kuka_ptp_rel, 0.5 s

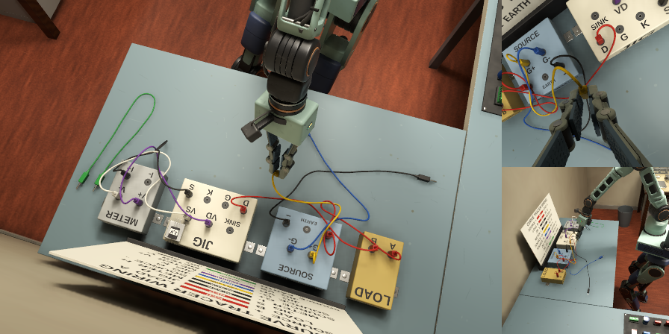R joints -39 25 -15 115 22 23 5, 498 236 972, 28 17 -94, 6 -98 -16, 11. Torso joints 388. Base. Camera 729 342 1772, -23 -18 -95, -58 81 -1

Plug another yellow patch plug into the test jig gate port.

PTP_REL {A1 19.51, A2 2.44, A3 15.82, A4 4.79, A5 -2.47, A6 -24.09, A7 -17.72}
GRIP(0.3)
